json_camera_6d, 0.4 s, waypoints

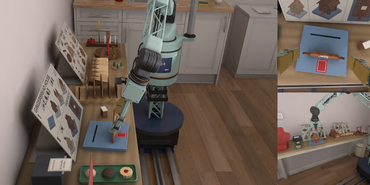R -108 129 1447, -44 77 47, 4 -50 86, 145. Base. Camera 944, 6 -86 -50
{"arm": {"position": [-0.108, 0.129, 1.447], "rotation": [-0.899, -0.396, -0.187, 0.042, -0.504, 0.863], "gripper": 0.145}, "base": [0.000, 0.000, 0.000]}

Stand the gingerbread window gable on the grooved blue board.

{"arm": {"position": [-0.132, 0.069, 1.443], "rotation": [-0.896, -0.442, -0.046, 0.174, -0.443, 0.879], "gripper": 0.130}, "base": [0.000, 0.000, 0.000]}
